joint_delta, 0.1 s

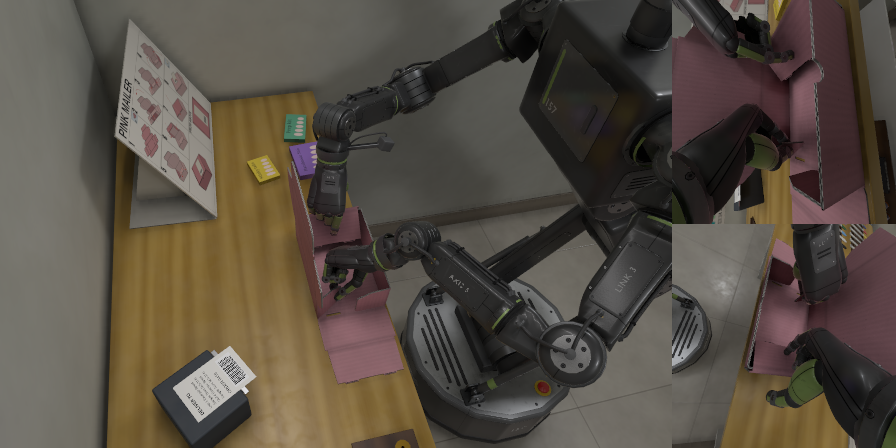R joints 44 19 -42 87 51 -92 -28, 486 -93 824, -11 -28 -95, 33 89 -30, 44, tips 15 6 125, 14 87 125, 6 43 74, -10 40 66, -22 40 59. L joints 46 32 -70 101 18 -58 9, 529 84 798, 41 30 -86, -60 80 0, 0, tips 15 -39 123, 17 -50 125, 7 -45 63, -10 -43 56, -22 -42 51. Torso joints 413. Base. Camera 688 620 1680, -17 -62 -77, -97 23 4

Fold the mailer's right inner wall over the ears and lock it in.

R500506506468552527384501t500500500i501501500m500500500r500500500l500500500 L501500498495508502496500t507470485i507531481m500500500r500500500l501500501 B500500500
